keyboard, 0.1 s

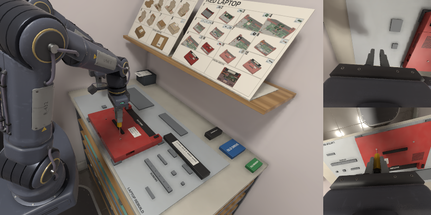R -133 457 584, 1 100 0, -49 0 87, 16. L -322 517 943, 0 100 0, 58 0 -81, 15. Base. Camera 620, 5 55 83, 100 -10 0

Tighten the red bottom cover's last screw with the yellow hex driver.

R> d1 f1 s1 q1 x16
